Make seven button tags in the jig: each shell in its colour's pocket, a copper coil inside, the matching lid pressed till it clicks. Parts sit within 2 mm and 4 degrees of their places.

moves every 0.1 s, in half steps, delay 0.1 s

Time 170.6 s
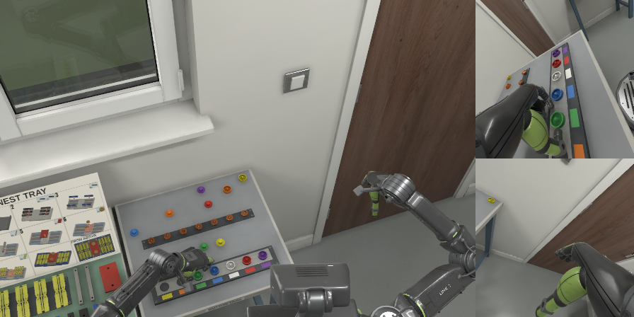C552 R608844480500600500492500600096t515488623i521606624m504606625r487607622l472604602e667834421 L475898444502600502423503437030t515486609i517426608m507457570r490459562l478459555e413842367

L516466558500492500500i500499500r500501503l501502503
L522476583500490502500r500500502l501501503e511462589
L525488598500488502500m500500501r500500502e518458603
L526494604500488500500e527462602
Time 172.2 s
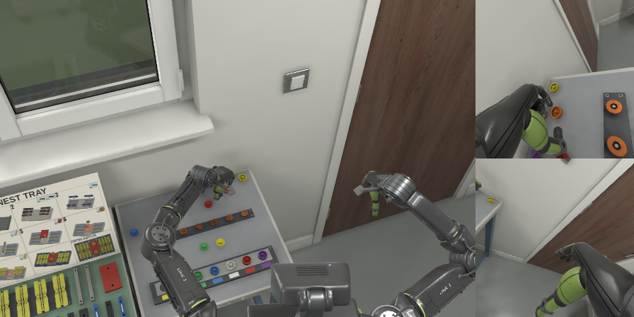C552 R608844480500600500492500600096t515488623i521606624m504606625r487607622l472604602e667833421 L497895527501600501447502415027t516482607i517424608m507457574r490459566l478461559e454835437

L502530523502494500500
L497518506
hold
hold
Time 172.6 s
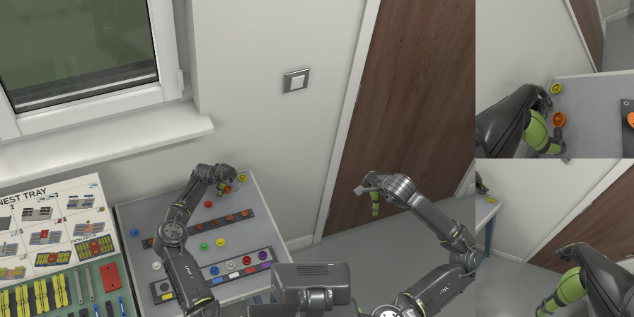C552 R608844480500600500492500600096t515488623i521606624m504606625r487607622l472604602e667834421 L498899530501600502449502414027t516482607i517424608m507457574r490459566l478461559e458838439

hold
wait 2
L497498495
hold
hold
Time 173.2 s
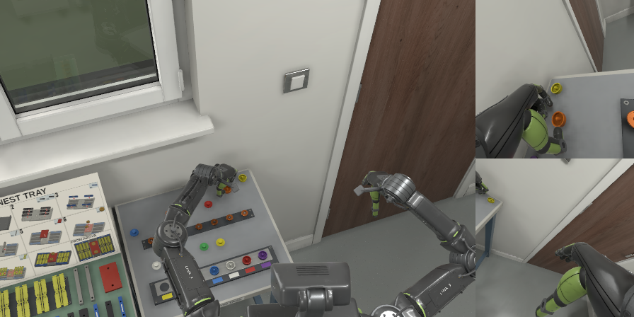C552 R608844480500600500492500600096t515488623i521606624m504606625r487607622l472604602e667834421 L498900530501600502449502414027t516482607i517424608m507457574r490459566l478461559e457838439

hold
L498510498t501495500i500505500
L501520496
L501518496i501505500
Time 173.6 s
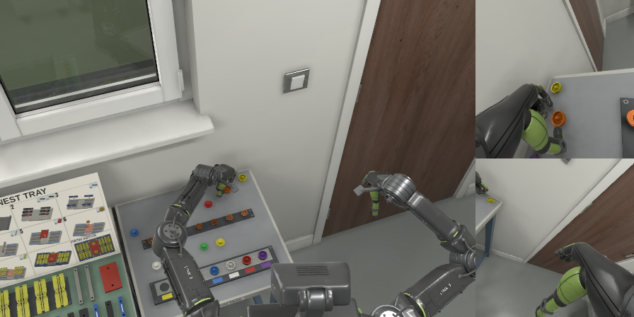C552 R608844480500600500492500600096t515488623i521606624m504606625r487607622l472604602e667834421 L498900530501600502449502414025t516481607i517425608m507457574r490459566l478461559e457838439

L500508498i500505500
Li501505500
Lt499504500i500505500
Li500505500
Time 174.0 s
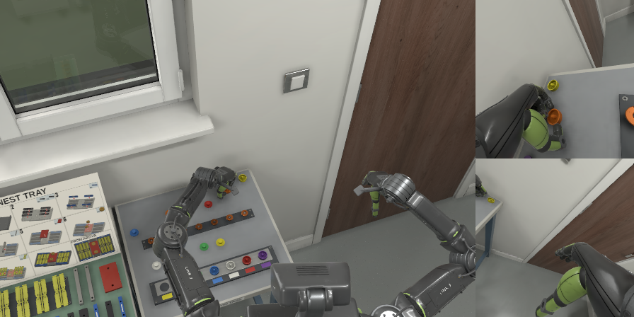C552 R608844480500600500492500600096t515488623i521606624m504606625r487607622l472604602e667834421 L498903530501600502449502414017t517477607i517432608m507457574r490459566l478461559e457840439

L498498498i501505500
Li501505500
L498496498i501505500
L498484498t500499500i500501500
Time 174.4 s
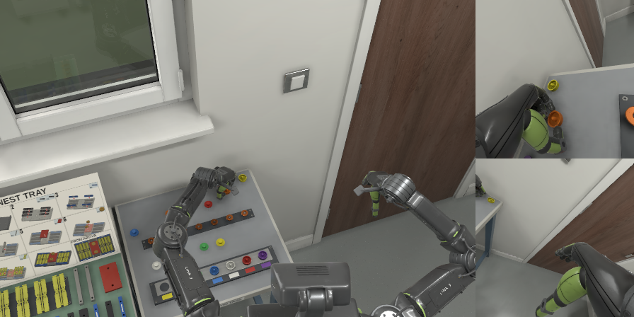C552 R608844480500600500492500600096t515488623i521606624m504606625r487607622l472604602e667834421 L498903530501600502449502414019t516481607i518438608m507457574r490459566l478461559e457840439

L497468493500502500500t500496499i500501499m500500499r500500499l501500499
L492454476500504500500i500501498m500500497r500500497l501500497
L483448456500506500500t501496499i501504498
L470458430500508500500m500500497r500500497e431460451
